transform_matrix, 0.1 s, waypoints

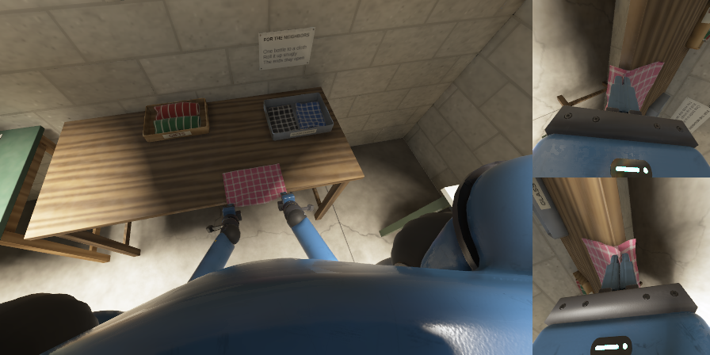R 473 -172 16, 74 0 -67, -67 0 -74, 6. L 465 82 15, 74 1 -67, 67 0 74, 2. Base. Camera 94 -13 932, 47 -9 -88, -19 -98 0
right matrix: 0.002 -0.668 0.744 0.473 -1.000 -0.003 0.000 -0.172 0.002 -0.744 -0.668 0.016; gripper: 0.006
left matrix: -0.006 0.668 0.744 0.465 1.000 0.001 0.007 0.082 0.004 0.744 -0.668 0.015; gripper: 0.002
base: 0.000 0.000 0.000

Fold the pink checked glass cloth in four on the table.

right matrix: 0.003 -0.671 0.742 0.473 -1.000 -0.003 0.001 -0.172 0.001 -0.742 -0.671 0.015; gripper: 0.004
left matrix: -0.004 0.671 0.741 0.464 1.000 0.003 0.003 0.083 0.000 0.741 -0.671 0.013; gripper: 0.003
